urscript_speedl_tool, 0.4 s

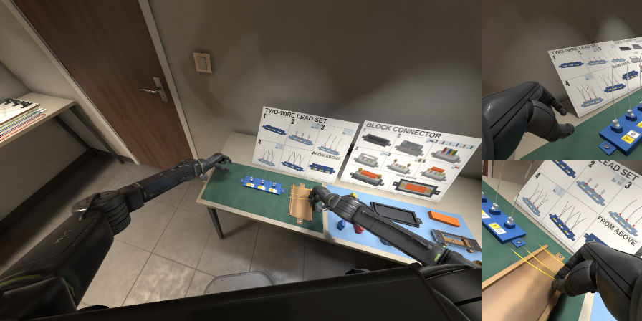R 307 658 321, -20 97 12, 7 -11 99, 0, tips 13 32 105, 14 42 105, 5 37 61, -8 34 55, -18 33 49. L -56 599 461, 68 73 10, -40 48 -78, 8, tips 13 -24 105, 13 -54 105, 5 -37 62, -8 -34 55, -18 -33 50. Base. Camera 696, 0 77 63, 100 0 0

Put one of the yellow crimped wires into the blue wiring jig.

speedl(in_tool([0.089, 0.023, -0.051, -0.15, -0.35, -0.64]), a=5) # right
rq_move(255) # right
set_thumb([0.000, 0.000, 0.000]) # right
set_index([0.000, 0.000, 0.000]) # right
set_middle([0.000, 0.000, 0.000]) # right
set_ring([0.000, 0.000, 0.000]) # right
set_little([0.000, 0.000, 0.000]) # right
speedl(in_tool([0.000, 0.000, 0.000, 0.00, 0.00, 0.00]), a=5) # left
rq_move(228) # left
set_thumb([0.000, 0.000, 0.000]) # left
set_index([0.000, 0.000, 0.000]) # left
set_middle([0.000, 0.000, 0.000]) # left
set_ring([0.000, 0.000, 0.000]) # left
set_little([0.000, 0.000, 0.000]) # left
set_base([0.000, 0.000, 0.000])
